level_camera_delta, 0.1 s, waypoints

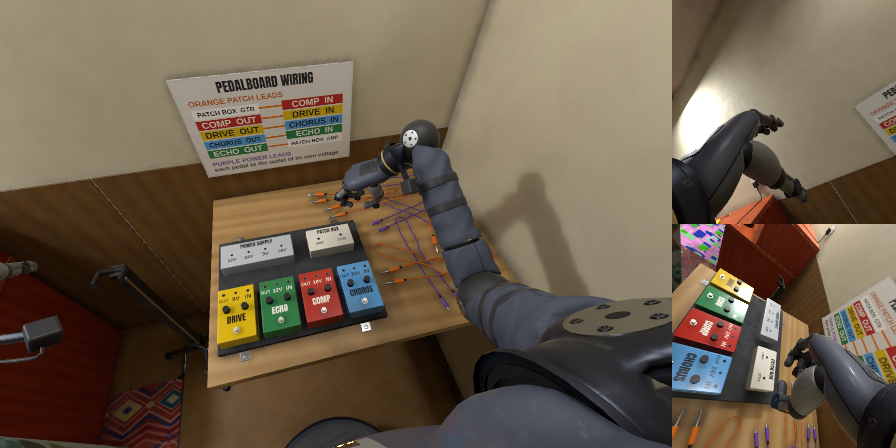R 54 528 484, 0 100 5, -100 0 9, 12, tips 17 27 107, 17 66 108, 7 43 74, -10 40 66, -21 39 59. L -448 312 243, -34 50 80, 20 87 -46, 96, tips 15 12 123, 21 -106 124, 4 -106 125, -13 -107 122, -28 -104 102. Base. Head -23 51. Camera 748, 0 77 63, 100 0 0

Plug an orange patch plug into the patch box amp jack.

R536507496483546516501t500499499i499500500m500500500r500500500l500500500 L500500500 B500500500
